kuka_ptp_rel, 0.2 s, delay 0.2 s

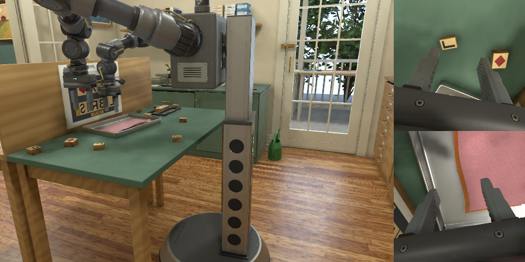R joints 97 1 -113 80 -69 11 -91, 547 -40 96, -1 -1 -100, -99 17 0, 55. L joints 120 46 -125 126 -68 9 76, 431 320 183, 0 0 -100, 100 1 0, 51. Torso joints 737. Base. Camera -259 1196 384, 26 -92 -28, -96 -27 -1

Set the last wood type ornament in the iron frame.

R: PTP_REL {A1 -0.02, A2 -0.50, A3 -0.06, A4 -0.74, A5 -0.07, A6 0.29, A7 -0.20}
L: PTP_REL {A1 -0.03, A2 0.03, A3 -0.03, A4 -0.09, A5 0.01, A6 0.01, A7 -0.12}
